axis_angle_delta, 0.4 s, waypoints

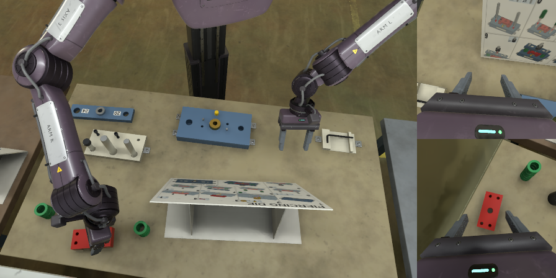R 496 -515 93, 6 -46 -89, -99 -12 0, 86. L 417 131 116, 47 -15 -87, -30 -95 0, 66. Base. Camera 711 -234 902, -45 13 -89, 29 96 -1

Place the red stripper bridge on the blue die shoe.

right position: -0.4 -0.9 -1.7; rotation: -0.03 0.03 -1.00 19.2
left position: 0.0 0.0 0.0; rotation: -0.97 -0.23 -0.08 0.1
